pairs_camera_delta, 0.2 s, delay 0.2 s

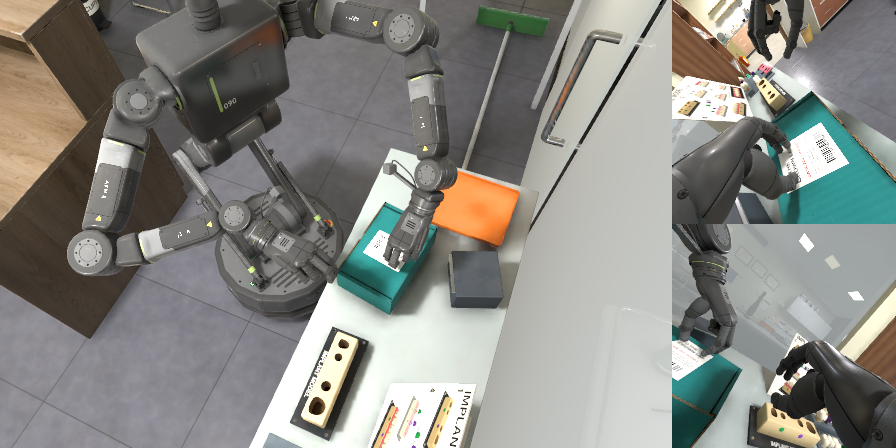R -25 109 1051, 56 67 49, 64 3 -77, 26, tips 15 27 125, 24 67 125, 7 67 126, -10 40 66, -21 39 59. L 150 66 1153, 4 52 85, 54 -73 42, 37, tips 15 -21 124, 24 -73 125, 6 -73 125, -10 -41 66, -22 -40 59. Base. Camera 1135, -5 -50 -86

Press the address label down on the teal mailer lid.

R: position x=-1 y=-2 z=+0 rotation rx=-0.1 ry=+0.0 rz=+0.0 grip=-1 thumb thumb_x=+0 thumb_y=+0 thumb_z=+0 index index_x=+0 index_y=+0 index_z=+0 middle middle_x=+0 middle_y=+0 middle_z=+0 little little_x=-1 little_y=+0 little_z=+0 | L: position x=-21 y=-5 z=+20 rotation rx=-0.3 ry=-0.1 rz=+0.1 grip=-1 thumb thumb_x=+0 thumb_y=+0 thumb_z=+0 ring ring_x=+0 ring_y=+0 ring_z=+0 little little_x=+0 little_y=+0 little_z=+0 | base forward=+0 left=+0 turn_left=+0.0
